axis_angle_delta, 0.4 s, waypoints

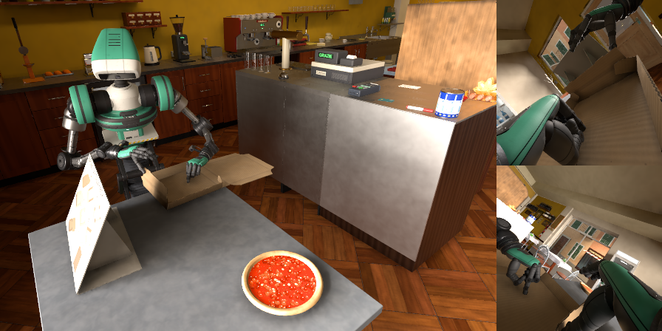R 481 4 907, 54 52 -67, 48 47 74, 96, tips 14 -11 123, 21 104 125, 4 107 125, -13 107 121, -28 104 102. L 519 165 790, 36 -47 -81, -49 64 -59, 0, tips 21 -44 80, 17 -50 125, 6 -44 74, -10 -40 66, -22 -39 59. Base. Camera 1814 -182 1532, -79 41 -46, 47 88 -3

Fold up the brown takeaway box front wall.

right position: 0.1 0.0 -0.3; rotation: 0.11 0.98 -0.17 0.7; thumb: 0.5 0.2 0.0; index: 0.0 0.1 0.0; middle: 0.0 0.0 0.1; ring: 0.0 -0.1 0.0; little: 0.0 0.0 0.0
left position: 0.1 -0.1 -0.9; rotation: 0.60 0.79 -0.13 0.7; thumb: 0.1 0.0 0.0; index: -0.1 -0.3 0.0; middle: 0.0 0.0 0.0; ring: 0.0 0.0 0.0; little: 0.0 0.0 0.0
base: 0.0 0.0 0.0
